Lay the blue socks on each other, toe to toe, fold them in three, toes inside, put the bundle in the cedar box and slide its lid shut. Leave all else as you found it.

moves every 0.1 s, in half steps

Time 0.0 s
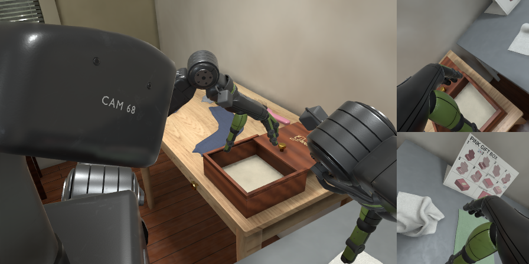C531 R559594325500600499598500521096t515488623i521606624m504606625r487607622l472604602e554549245 L526608415500600500402500480096t515512623i521394624m504394625r487393622l472396602e441603413

R499498498 L499498498
B500501500
B500504500
B499507500
B498511500
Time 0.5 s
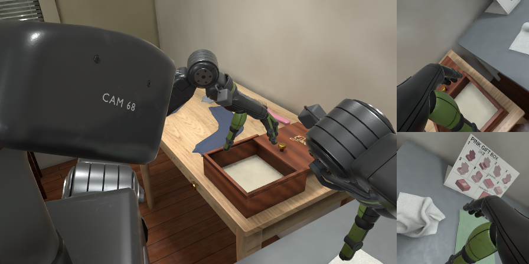C531 R558594327500600499598500521096t515488623i521606624m504606625r487607622l472604602e553549247 L525608417500600500402500480096t515512623i521394624m504394625r487393622l472396602e440603415

R496498499 B498515500
B498519500
L497498499 B497522499
B497526499
B496530500
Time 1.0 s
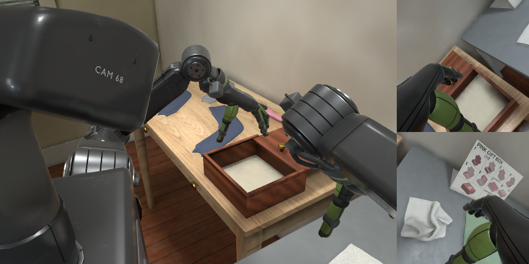C531 R554594338500600499598500521096t515488623i521606624m504606625r487607622l472604602e550549257 L522608428500600500402500480096t515512623i521394624m504394625r487393622l472396602e437603425

B496532500
B496535499
L499496496 B495539499
B495542500
B495545500
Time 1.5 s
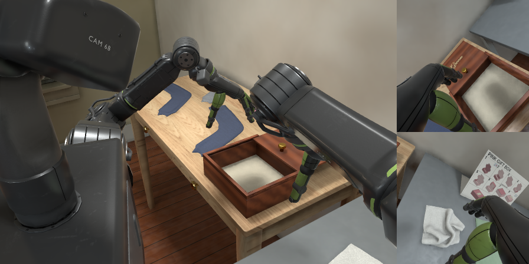C531 R548594358500600499598500521096t515488623i521606624m504606625r487607622l472604602e543549276 L515608448500600500402500480096t515512623i521394624m504394625r487393622l472396602e431603444

B494547499
B494549499
B494552499
B493554499
B493556499
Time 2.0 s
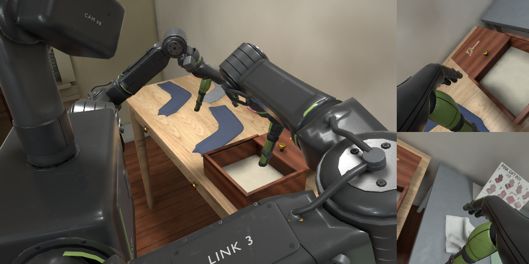C531 R539594384500600499598500520096t515488623i521606624m504606625r487607622l472604602e535549301 L507608474500600500402500480096t515512623i521394624m504394625r487393622l472396602e423603470

B493558500
B493559500
B492561499
B492562499
B492563499
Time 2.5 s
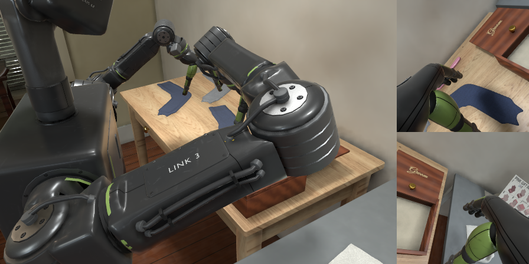C531 R529594415500600499598500520096t515488623i521606624m504606625r487607622l472604602e524549332 L497608505500600500402500480096t515512623i521394624m504394625r487393622l472396602e413603501

B493563499
B492563499
B492563499
B492564499
B492564499
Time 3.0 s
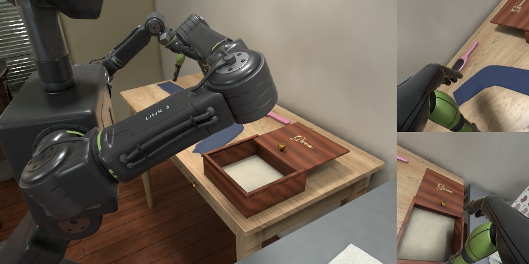C531 R518594447500600499598500520096t515488623i521606624m504606625r487607622l472604602e514549364 L487608537500600500402500481096t515512623i521394624m504394625r487393622l472396602e403603533

B492563499
B493562499
B493561499
B493560499
B493559500
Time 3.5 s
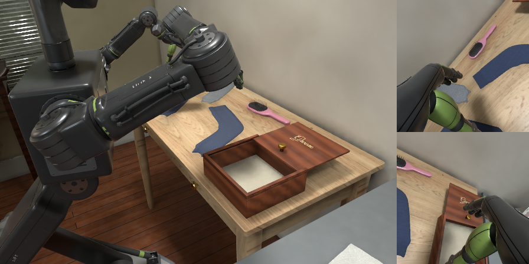C531 R508594479500600499598500519096t515488623i521606624m504606625r487607622l472604602e503549395 L477608569500600500402500481096t515512623i521394624m504394625r487393622l472396602e393603566

B493558500
B493556499
B493553499
B493552499
B494549499
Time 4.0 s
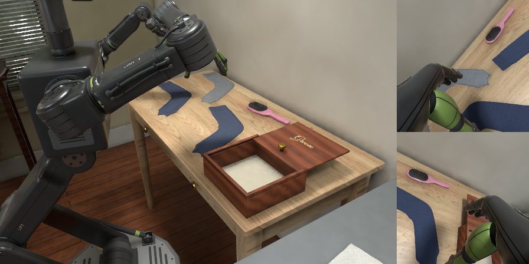C531 R499594507500600499598500519096t515488623i521606624m504606625r487607622l472604602e494549424 L468608597500600500402500481096t515512623i521394624m504394625r487393622l472396602e384603594

B494547499
B494544500
B495542500
B496539500
B496535499
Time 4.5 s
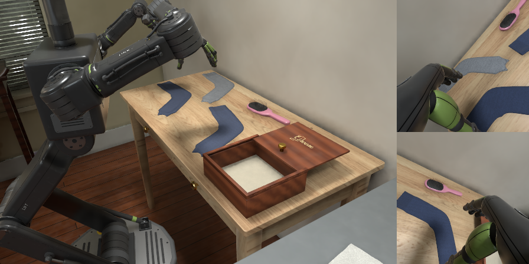C531 R492594528500600499598500519096t515488623i521606624m504606625r487607622l472604602e487549446 L461608619500600500402500482096t515512623i521394624m504394625r487393622l472396602e377602617

B496532499
B496529499
B497525500
B497522500
B498519500
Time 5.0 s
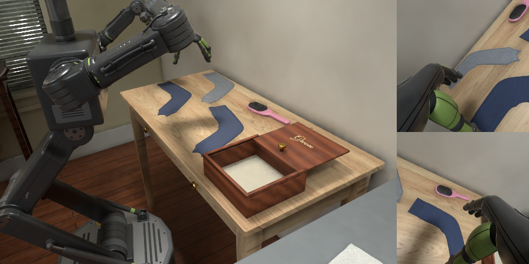C531 R488594542500600499598500519096t515488623i521606624m504606625r487607622l472604602e482549460 L457608632500600500402500482096t515512623i521394624m504394625r487393622l472396602e373602631

B498515500
B499511500
B499507500
hold
hold
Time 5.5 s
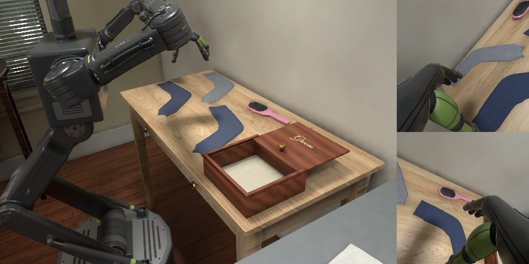C531 R487594546500600499598500519096t515488623i521606624m504606625r487607622l472604602e481549465 L456608636500600500402500482096t515512623i521394624m504394625r487393622l472396602e371602636

hold
R499498498
hold
hold
hold
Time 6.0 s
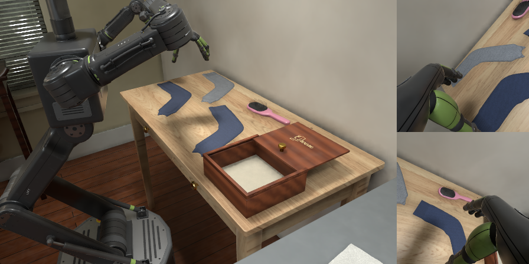C531 R487594546500600499598500519096t515488623i521606624m504606625r487607622l472604602e481549465 L456608636500600500402500482096t515512623i521394624m504394625r487393622l472396602e371603636

hold
R492506503502494499500t500502501i500498501m500498500r500498500l500498501 L497502499500506500500t500498501i500502501m500502500r500502500l500502501
R485516511502488499500t500512501i500488501m500488500r500488500l500491505 L497508503500516500500t500489501i500512501m500512500r500512500l500509505
R477528520500480500500t500511501m500488500r500488500l500492504 L496518508500524500500m500512500r500512500l500508504
R471536528500474500500t500513500i500488500m500488500r500489500l501493503 L496522512500532500500t500487500i500512500m500512500r500512500l501507503
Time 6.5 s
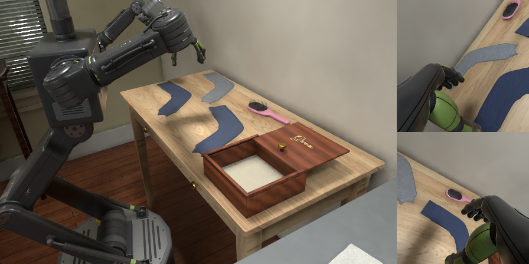C531 R484599549500600500596500530080t515499624i521594625m504595625r488595622l472595607e481551467 L456611638500600500400500495081t515501624i521406625m504405625r487405622l472405607e371605635

R468540532500472500500t500512500i500489500m500488500r500488500l501489503 L496526512500536500500t500488500i500511500m500512500r500512500l501511503
R468540530501472502500t500513500i500488500m500488500r500488500l500487502 L495524510499536498500t500487500i500512500m500512500r500512500l500513502
R468540530502470499500t500513500i500489500m500488500r500488500l499489500 L495524510501534497500t500486500i500511500m500512500r500512500l499511500
R470540529502470499500t500511500i500489500m500488500r500488500 L495524510502534499500t500488500i500511500m500512500r500512500
R468540530500472500500t500503500i500498500m500499500r500494500 L495524510500536500500t500497500i500502500m500501500r500506500
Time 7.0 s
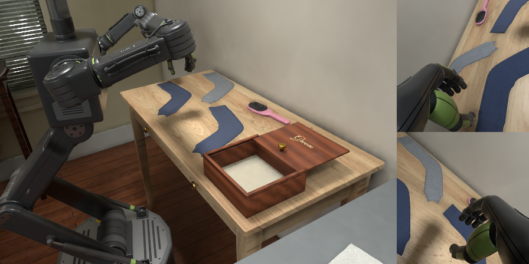C531 R475610558500600500584500554043t515518624i521576626m504576625r488576622l472578609e483557471 L454619641500600500404500528043t515482624i521424626m504424625r488424622l472422609e370608634

R468542530500472500500t501515498i500492499m500496499r500495500l500497500 L496524512500536500500t501485498i500508499m500504499r500505500l500504500
R468540532502472499500t500503500i500497500m500496500 L494526513500536500500t500497500i500503500m500504500
R468540532500472500500t500503500i500496500m500498500l500497500 L494524513500536500500t500497500i500504500m500502500
R470540529500470500500t501515496i500490498m500494499 L495524510500536500500t501485496i500510498m500506499
R470540529502470499500t500498500i500501500m500499500 L495524510502534499500t500502500i500499500m500501500e507480508
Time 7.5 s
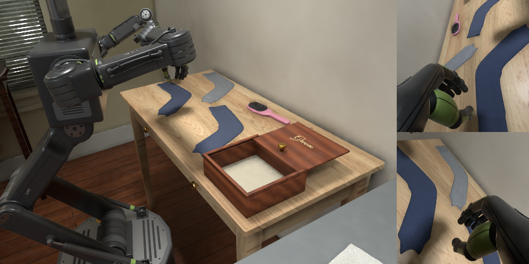C531 R467622567500600500566500575023t516531622i521567624m504572625r488573622l472575609e483565477 L453626645500600500419500558023t516468622i521433624m504429625r488427622l473425609e372606635

R470540529502472499500i500503500e501554523 L496524512502534499500i500497500
R468540530501472502500e499562528 L496524512500534500500
R468542530501472502500e496560527 L495526510500536500500
R470538531502472499500e494558525 L495524510500534500500
R474532523502478499500e492548520 L494518508500528500500
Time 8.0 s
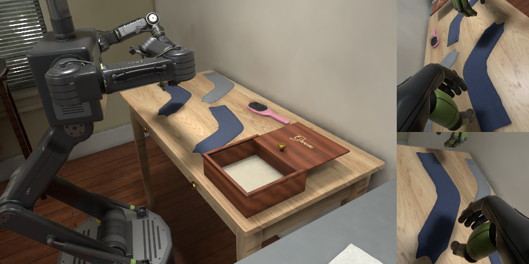C531 R459633575500600500545500589035t515522624i521572625m504573625r488573622l472575609e482579483 L452634648500600500441500581035t515478624i521428625m504428625r488427622l473425609e376599638

R482520515500484500500e493530517 L496512506500520500500
R490504508e496510508
Re497506505 L497502497
R499496498502500499500
R499502496
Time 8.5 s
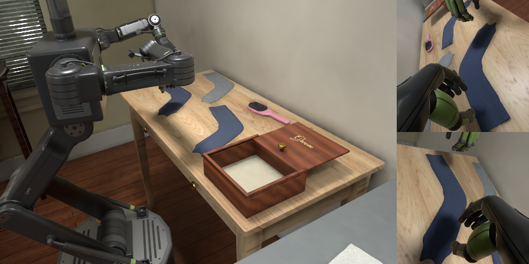C531 R457635577500600500540500592035t515522624i521572625m504573625r488573622l472575609e481583484 L452635649500600500446500584035t515478624i521428625m504428625r488427622l473425609e377596639

hold
hold
hold
R499496496 L497496497
R498496494 L497494497
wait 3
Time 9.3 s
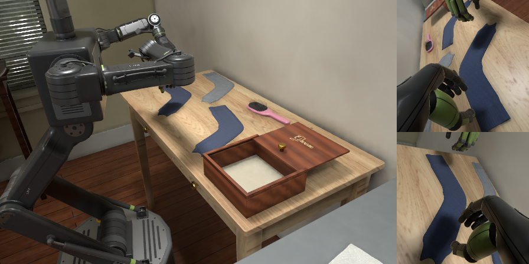C531 R457635577500600500540500592035t515522624i521572625m504573625r488573622l472575609e482583484 L452635649500600500446500584035t515478624i521428625m504428625r488427622l473425609e377596639

R499504498 L499504496
R499520496 L497518497
R501540496 L497538497
R502558493502498499500 L499558498499500498500
R502568493 L499570498
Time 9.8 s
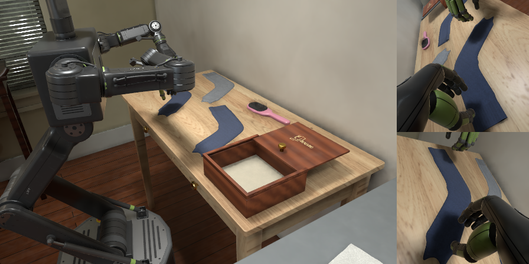C531 R457645576500600501540499592035t515522624i521572625m504573625r488573622l472575609e482587483 L452645649500600499446501584035t515478624i521428625m504428625r488427622l473425609e377600638

R502570493 L497570499
R500564494 L499562496
R498554494 L499552496
R499542496 L499540498499500498500
R499530498 L497528499
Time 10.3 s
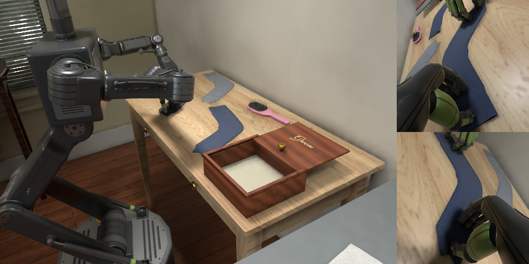C531 R458659576500600502539499592036t515521624i521572625m504572625r488573622l472575609e480596483 L452659648501600499446502584035t516478624i521428625m504428625r488427622l473425609e377608635

R499522496 L497520499
R499516496i500501501r500497500l500498500
R499510496t501505500i500499500m500499500r500495500l500495500 L497512499t499501501i500500501
R499508498t501510499i500496500m500497500 L497508499t500499500r500505500l500505500
R501506497t501513498i500494499r500497500 Lt500494500i500503500m500502500
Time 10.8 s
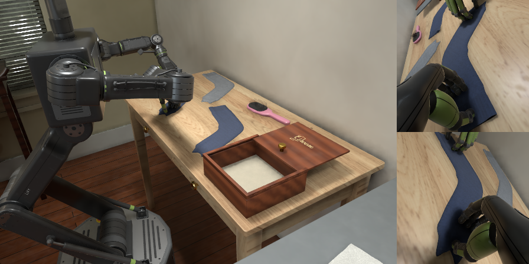C531 R457659576500600501539499592029t515526623i521570625m504571625r488568622l472570609e480596483 L452659649501600500446501584035t515478624i521428626m504427625r488430622l472428609e378608635

Rt501508499m500497500r500498500l500498500 L499508498t500491499i500505499m500503500r500505500l500504500
R501506496t500502500r500497500l500497500 Lt500494499i500503499l500502500
R501506496500500500500t500498501i500499500m500498500r500496500l500496500 Lt500497500i500502500m500502500r500502500l500502500
Rt500497501 Lt500500501r500502500l500502500
Rt500496501i500500501 Lt500501500l500502500
Lt500501500m500501500r500502500l500502500
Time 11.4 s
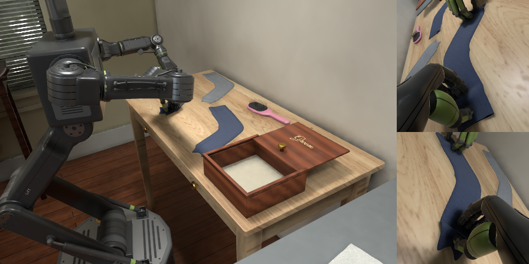C531 R458659576500600502539498592021t516532623i521567625m504568624r488564622l472566609e480597483 L452659649501600499446501584026t515472623i521432625m504430625r488435622l472433609e378608635

Rt500495501
R501504497t500495501i500501500m500501501r500502500l500502500 L499506496499500503500t500502501r500499500l500499500
R502504499t500498501i500499500r500499500l500499500 L500504494t500501501r500501500l500501500
R503506501t500504500i500497500m500499500r500499500 L501504491t501495500i500503500m500501500
R503504503t500510498i500495499m500498500 Lt501489498i500506499m500503500
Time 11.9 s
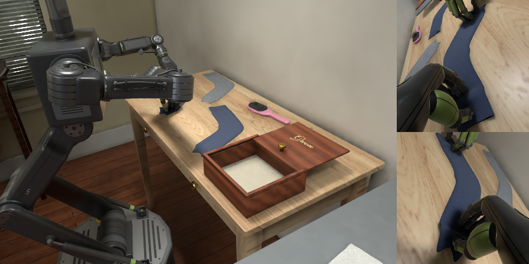C531 R458659576500600502539498592020t515531623i521565625m504567625r488563622l472565609e480596483 L452659648501600499446501584024t515472624i521434625m504432625r488436622l472434609e378608635

R503504503t501512497i500494498m500497499r500499500 L502504493t501486496i500507498m500504499r500501500l500501500
R503504503t501510498i500494499m500497500r500498500l501498500 L502504493t501489497i500506498m500504499r500502500l500502500
R501502502 L502502493i500504499r500502500l500502500
R501502502i500497500m500499501r500498500l500498500 L502502493
R503504501t500503499i500497499m500498500r500497500l500497500 L502502493t500498500i500503500m500501501r500502500l500502500
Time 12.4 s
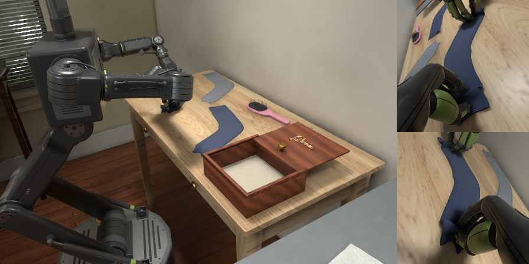C531 R458659578501600502539498592003t516541621i521558624m504561624r488561622l472563609e480596484 L453660646501600499446502584006t516460621i521441623m504438623r488439622l472437609e378609635

R503504501t500504499i500497499r500497500 L502502493
R501504502l500498500 L502504493t500497499m500501500r500502500l500502500
R501504502i500497500 L500504494t501496499i500502500m500501500r500502500l500502500
Rm500500501r500499500l500499500
Rt500505499l500499500 Li500502500m500500501
Rt500506498i500497499m500499500r500498500l500498500 L499504496m500500501r500501500l500501500
Rm500499500 Lt501495499
R499502498t500507498i500496499 L499500496i500502500m500500501r500501500l500501500
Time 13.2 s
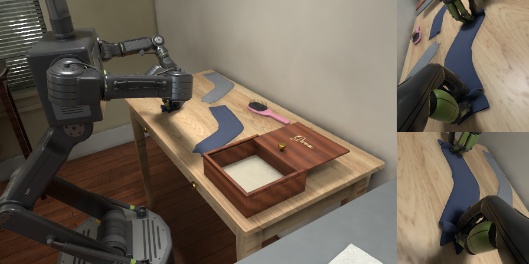C531 R459659579500600502539498592002t516541622i521557624m504559624r488556622l472558609e479596485 L454660646501600499446502584002t516459621i521443623m504441623r488442622l472440609e378609635

R499496498497500499500e499506503 L499494496r500501500l500501500
R501484497m500499500e498512501 L499484496501500502500t500494498i500504499m500501500r500502500l500502500
R501466496496500501500i499495499m500498500r500499500l500499500e499512496 L500466494503500501500m500502500
R501448491e500508494 L503446491503502501500
R506436485t500507498i500494499r500499500l500499500e505496490 L508434485r500501500
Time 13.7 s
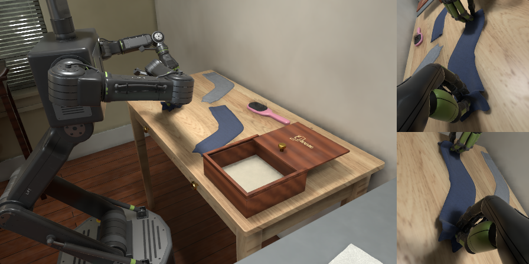C531 R459653578500600500539500592001t516542622i521558625m504558624r488555622l472557609e479599484 L454654645500600499447500585001t516458622i521443624m504442624r488444622l472442609e378606636

R513430477500502500500i500493498m500498500r500499500l500499500 L516426478t501494498i499505499l500501500
R519430468r500498500l500498500 L525426467500502500500
R526438458500504500500t501508497i499492497m500497499e520450466 L535436455500504500500r500501500
R536448444500506500500r500498500 L548448442500506500500t501493498i500505498m500502499
R543458433500508500500 L558458432500508500500l501501500
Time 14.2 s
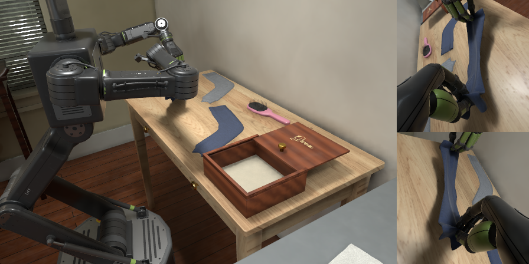C531 R466636569501600500542500591000t516543623i521558625m504557624r488553622l472555609e484589474 L463637635499600500449500586001t516458622i521443625m504442624r488445622l472443609e384601638

R548466427500508500500 L563464424500508500500
R547472425498508501500 L567470421500508500500r500501500
R547478425498506501500 L565476422502506499500
R548486427498506501500 L563484424502506499500
R548492427497508503500 L563492424502506499500
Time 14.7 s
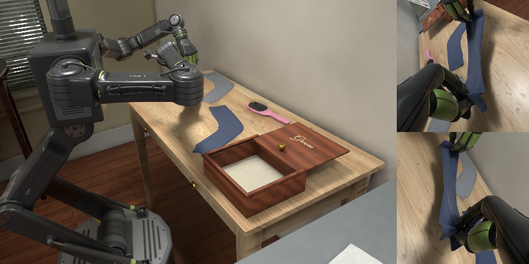C531 R479630549500600499548501588000t516543623i521558625m504557624r488552622l472555609e487585453 L481630615498600501455499589000t516458622i521443624m504443624r488446622l473444609e405608634

R546498428497508503500 L564498426503508501500
R546500428496508501500 L563502424504508501500
R548502427496508501500 L563500424504506499500
R548500427496506501500 L563500424504506499500
R545500426497506503500 L563500424503508501500
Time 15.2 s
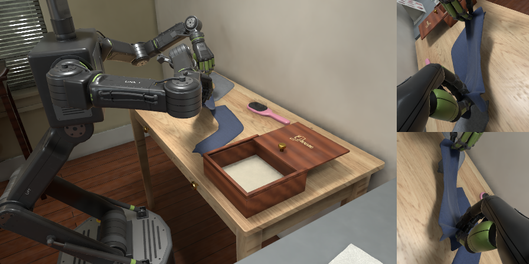C531 R493631530498600496554505584000t515543623i521557625m504557624r488552622l472555609e485584435 L499631596497600504461495592000t516458622i521443624m504443624r488446622l473444609e426611624

R546500428496508501500 L563500424503508501500
R548502427496508501500 L564500426504506499500
R548502427496508501500 L562500427504506499500
R546502428499508503500 L561500425504508499500
R546500428499508503500 L563500424504508499500
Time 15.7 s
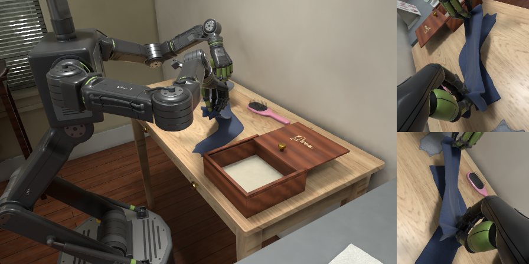C531 R506631511495600493560508579000t515543623i521557625m504557624r488552622l472555609e479584419 L516632576496600507468492594000t516458622i521443624m504443624r488446622l473444609e446608609

R546500430496506501500 L562500427504506501500
R544500435496506501500 L557500431503506501500
R536500444498506501500 L548498442502506499500
R525500460498504501500 L535498459
R513498477498502501500 L520498477501502497500
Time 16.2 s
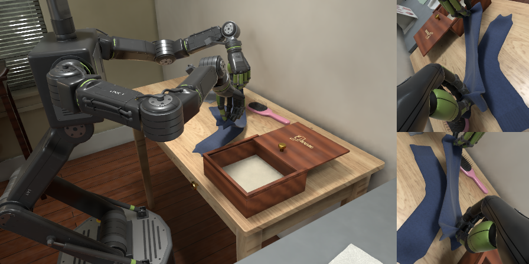C531 R517632495493599492564511576000t515543623i521557625m504557624r488552622l472555609e474584411 L531632559496599510473489596000t516458622i521443624m504443624r488446622l473444609e459600592

R504498492 L506498492
hold
hold
hold
hold
hold
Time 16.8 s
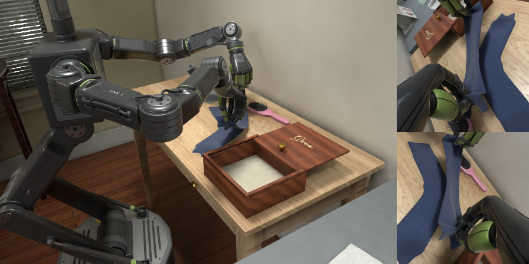C531 R517632494493599491564511576000t515543623i521557625m504557624r488552622l472555609e474584410 L532632558497599510474489596000t516458622i521443624m504443624r488446622l473444609e460600590

R497498503 L497500503
hold
R497498503
hold
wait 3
R491508503497500503500 L491510503504502501500
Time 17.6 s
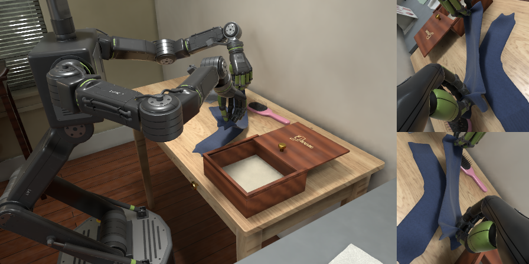C531 R517632495493599491564511576000t515543623i521557625m504557624r488552622l472555609e474584410 L532632559496599510474489596000t516458622i521443624m504443624r488446622l473444609e460600590

R481520506492500507500 L483524506509502503500
R468534511490500509500 L472538509514502504500
R458542514490498509500 L464546512514502504500
R454546515 L456548513509502501500
R456544514496500501500 L455544511
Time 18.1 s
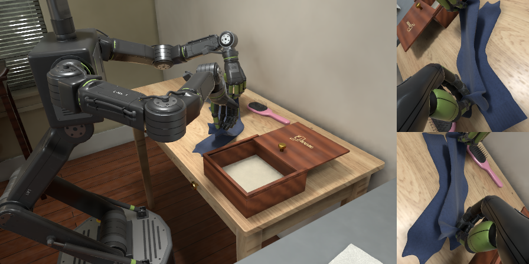C531 R509642497487598484563521575000t515542623i521557625m504557624r488552622l472555609e476587413 L525643561494598520476479595000t516458622i521443624m504443624r488446622l473444609e455607595

R462542513t501509497 L460542507
R470542510501500497500 L470542504496500499500
R481544506508500493500l500499500 L480542502489500499500
R491540503515500487500 L487540500482500497500
R494534500520500483500 L492534503475500494500
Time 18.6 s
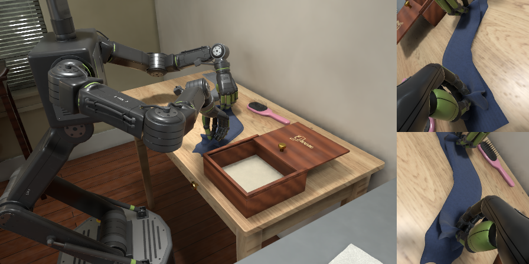C531 R503653500492599489564514576000t515543623i521558625m504557624r488552622l472554609e474593412 L518655562496599513476486596000t516458622i521443624m504443624r488447622l473444609e447617600

R492530496522500482500t501508497 L495528504472500492500m500501500
R492520496518500485500t501500499i500498499m500503500r499506501l499506501 L496518506477500495500t500501500i499500500m500496501r499494501l499495501
R494510496511500490500t500485501i500510500m500513501r500512500l499515501 L496512506486500496500t499515502i500489501m500487502r500488500l499489501
R496502495t500475502i500518500m500518501r500522500l500519501 L497506505t499524502i500482501m500482501r500478500l500483500
R496500495t499475502i500519501m500516501 L498504507t499524502i500481501m500484501
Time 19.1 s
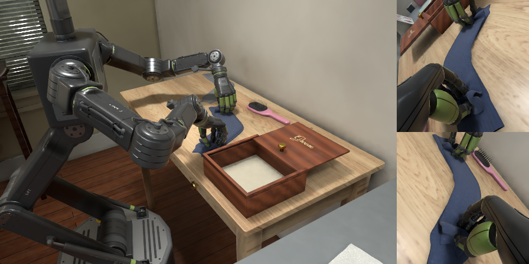C531 R502658499502600502564497577021t515531624i521566625m504568625r487565622l471568610e468598405 L517659562501600496475504597020t515468623i521434625m504432625r487434622l472433610e442622602

R494500494t500480500i500515500m500512500r500512499l501509499 L496504508t500520501i500485500m500487500l501490499
R491502492t500486500i500509500m500507500l501506499 L495504510t500516500i500490499m500491500l500493499
R491502490498500501500m500505500r500502500 L494504513t500515500
R489500491t500493500m500502500 L495504516503500501500i500497500
R488500489499500503500t500505500i500499500r500497500l500498500 L496504518t500503501i500498501m500497500r500501500l500501500
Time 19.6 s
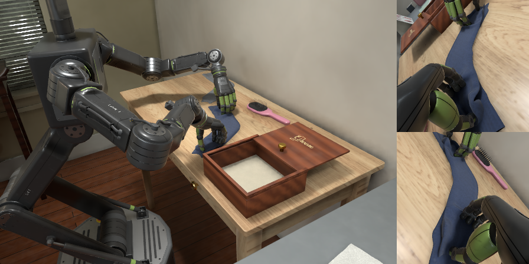C531 R500658497502600502564497577055t515512624i521582625m504581625r487577622l472579610e467598404 L517659565500600497476503597052t515486623i521418625m504419625r487423622l472421609e442622603

R490502489499500503500t500515499i500494500m500497500r500497500 L493504517503500501500t501492500i500504500m500501500
R491500492t501520498i500491500m500495500 L494504515t501485499i500508500m500504500
R492500494498500501500t501515498i500492499 L496504512t501486498i500509499
Ri500494499m500495500r500498500l500498500 Lt501489499i500507500m500505500r500501500l500501500
Rt500501500r500496500l500496500 Lt500495500m500504500r500503500l500503500
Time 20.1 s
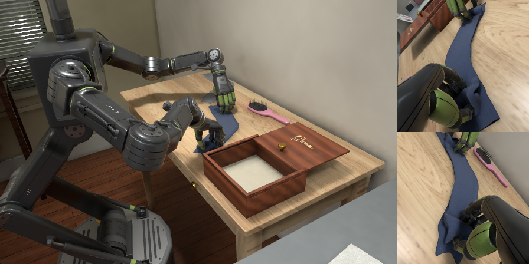C531 R498658495501600501564498577028t516532622i521574625m504577625r487574622l472576610e465598402 L516659568500600498476502597032t516470622i521425625m504421625r487424622l472423609e441622604

Rt499497501i500498500m500496500r500496500l500496500 L496502501t500501501m500504500r500504500l500504500
Rt499496501i500499500r500497500 L496502501503500501500m500504500r500505500l500504500
Rt499496501r500498500l500498500 Lt500503501l500503500
Rt500497501 Lt500504501r500503500l500502500
Rt500497501i500500501 Li500501500l500502500
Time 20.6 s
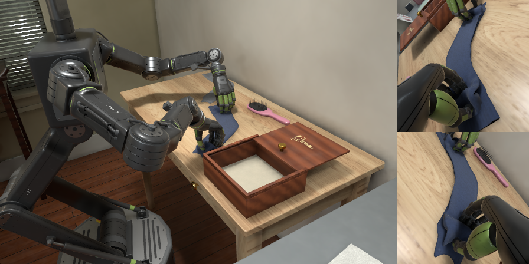C531 R498658495501600501564498577032t515527624i521573625m504575625r487569622l472571610e465597402 L516659567500600498476502597030t516470623i521426625m504424625r487431622l472428609e441622604

R498494501 L497496503t500504501e502492506
R498484501498500501500r500499500 L497488503503500501500
R498466501498500501500l500499500 L497468503504500501500
R498448501499500503500t500494500m500501500r500505500l500505500 L497450503
R497442503t500491500i500503499m500504500r500509500l501509500 L490436514t499507500i500499500r500495500l500494500
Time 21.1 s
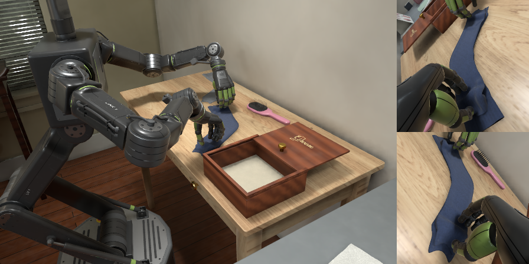C531 R498650495500600500564500577036t515523624i521573626m504574625r487572622l472574610e466594402 L516652568500600500476500597032t515474624i521427625m504426625r487431622l472429609e442619606

R496446506 L482432527t499510500i500496500m500497500r500492500l500492500
R492454509i500503500 L474434542t500508500l500493500
R490460509 L469438552
R492470509 L472450549
R494478506 L478464535
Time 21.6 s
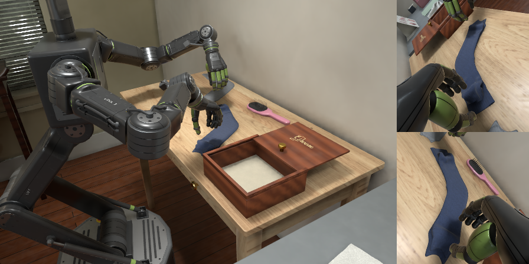C531 R497640497500600499564500577045t515517624i521577625m504577625r487577622l473580610e468590403 L509636580500600500476500597045t515483624i521423625m504423625r487423622l472421609e438613614

L487480517
R498496501
R498498501
hold
hold
R498510501
